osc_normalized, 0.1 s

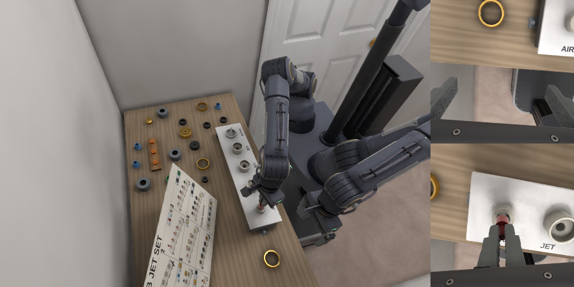R 380 228 956, 0 0 -100, 26 -96 0, 6. L 282 358 1007, 9 0 -100, 0 -100 0, 110. Base. Camera 648 570 1812, -16 -59 -79, -97 25 0

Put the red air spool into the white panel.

[0.000, -0.002, -0.013, -0.008, -0.005, 0.000, 1.00, 0.000, 0.000, 0.000, 0.000, 0.000, 0.000, -1.00, 0.000, 0.000, 0.000]
